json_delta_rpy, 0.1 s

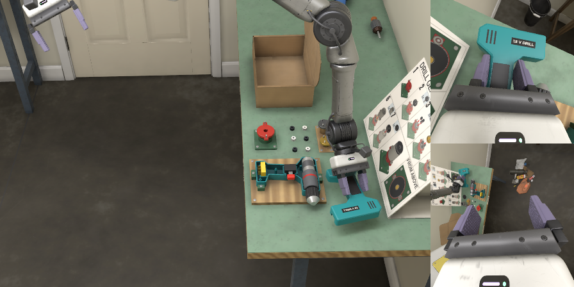R 410 -6 606, 26 57 -78, 65 -70 -30, 94. L 212 713 87, 67 43 -61, 54 -84 0, 45. Base. Camera 1435 746 1453, -66 -25 -71, -32 95 -3

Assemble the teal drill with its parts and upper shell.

{"left": {"position": {"x": -2.8, "y": -9.5, "z": 12.2}, "rotation": {"roll": 0.2, "pitch": 0.0, "yaw": 3.8}, "grip": 0.38}}
